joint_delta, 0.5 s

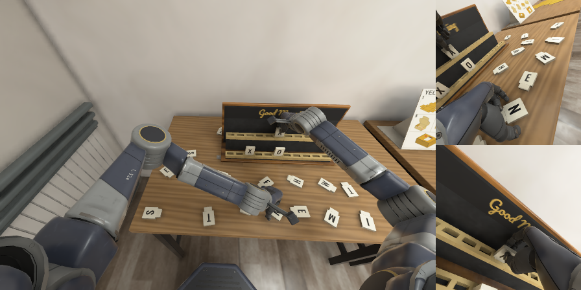R joints 46 70 -76 82 35 -61 42, 662 -260 946, 22 -4 -98, 97 -9 22, 5, tips 15 50 119, 21 69 126, 4 70 126, -10 40 66, -21 39 60. L joints -8 79 -113 89 38 -45 92, 355 -200 815, -15 -19 -97, -79 61 0, 38, tips 15 -10 124, 15 -83 126, 6 -43 74, -10 -41 66, -21 -39 59. Torso joints 556. Base. Camera 114 2 1418, 69 3 -72, 4 -100 0

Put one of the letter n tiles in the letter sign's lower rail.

R499502502499503498499507t500495502i499503500m500503500l500500499 L500499499499500501499483t500488500i500512500m500500500r500500499l500501499 B500500500
